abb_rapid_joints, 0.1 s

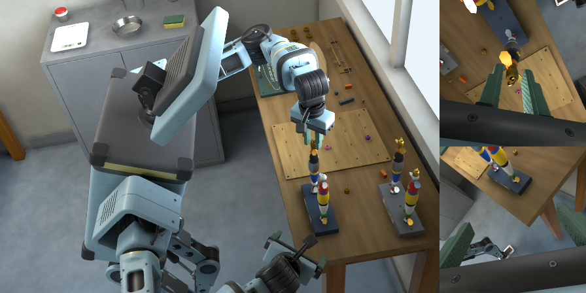R joints 66 87 -40 123 126 -54 -27, 418 -277 1071, 27 75 -60, 83 -50 -26, 110. L joints 127 18 -87 88 104 -98 -57, 488 48 1103, 0 1 -100, -78 62 1, 25. Torso joints 444. Base. Camera 392 -972 2126, -12 71 -70, 99 1 -15
T_ROB_R: MoveAbsJ [66.3,86.8,-39.6,122.7,125.6,-53.6,-27.2], vmax, fine, tool0;
T_ROB_R: g_MoveTo 110.0;
T_ROB_L: MoveAbsJ [127.0,17.7,-87.4,88.3,103.8,-98.2,-56.7], vmax, fine, tool0;
T_ROB_L: g_MoveTo 25.3;
Set_torso [444.1];
Set_base [0.0,0.0,0.0];

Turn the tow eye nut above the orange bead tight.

T_ROB_R: MoveAbsJ [66.1,86.7,-39.7,122.7,125.5,-53.5,-27.2], vmax, fine, tool0;
T_ROB_L: MoveAbsJ [128.4,18.0,-89.6,88.6,105.3,-96.2,-31.2], vmax, fine, tool0;
Set_torso [445.1];
Set_base [0.0,-0.1,0.0];
